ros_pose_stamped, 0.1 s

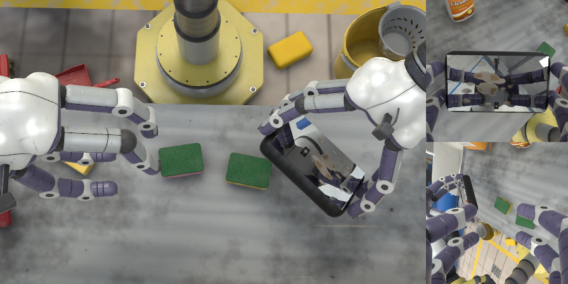R 682 122 342, -10 65 -76, 45 -65 -62, 71, tips 29 -48 234, 29 48 234, -29 49 235, -29 -48 234. L 558 428 184, 50 -38 -78, -43 -89 16, 193, tips 29 110 236, 29 -109 235, -29 -109 235, -29 110 235. Camera 773 285 1006, -22 -6 -97, -28 96 0
right_pose: {position: {x: 0.6817, y: 0.1218, z: 0.3418}, orientation: {x: -0.908, y: -0.234, z: -0.032, w: 0.347}}
right_gripper: {position: 0.0706}
right_thumb: {thumb_x: 0.0294, thumb_y: -0.0478, thumb_z: 0.2341}
right_index: {index_x: 0.0295, index_y: 0.0483, index_z: 0.2344}
right_middle: {middle_x: -0.0295, middle_y: 0.0487, middle_z: 0.2345}
right_ring: {ring_x: -0.0295, ring_y: -0.0482, ring_z: 0.2340}
left_pose: {position: {x: 0.5579, y: 0.4283, z: 0.1841}, orientation: {x: 0.925, y: -0.184, z: 0.299, w: 0.146}}
left_gripper: {position: 0.1932}
left_thumb: {thumb_x: 0.0293, thumb_y: 0.1102, thumb_z: 0.2356}
left_index: {index_x: 0.0295, index_y: -0.1086, index_z: 0.2350}
left_middle: {middle_x: -0.0295, middle_y: -0.1089, middle_z: 0.2346}
left_ring: {ring_x: -0.0295, ring_y: 0.1101, ring_z: 0.2347}

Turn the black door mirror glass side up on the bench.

right_pose: {position: {x: 0.6818, y: 0.1217, z: 0.3418}, orientation: {x: -0.908, y: -0.234, z: -0.032, w: 0.347}}
right_gripper: {position: 0.0707}
right_thumb: {thumb_x: 0.0294, thumb_y: -0.0479, thumb_z: 0.2341}
right_index: {index_x: 0.0295, index_y: 0.0481, index_z: 0.2341}
right_middle: {middle_x: -0.0295, middle_y: 0.0487, middle_z: 0.2349}
right_ring: {ring_x: -0.0295, ring_y: -0.0489, ring_z: 0.2339}
left_pose: {position: {x: 0.5433, y: 0.4677, z: 0.1554}, orientation: {x: 0.953, y: -0.159, z: 0.240, w: 0.094}}
left_gripper: {position: 0.1783}
left_thumb: {thumb_x: 0.0294, thumb_y: 0.0816, thumb_z: 0.2409}
left_index: {index_x: 0.0295, index_y: -0.0621, index_z: 0.2407}
left_middle: {middle_x: -0.0295, middle_y: -0.0623, middle_z: 0.2414}
left_ring: {ring_x: -0.0295, ring_y: 0.0615, ring_z: 0.2413}
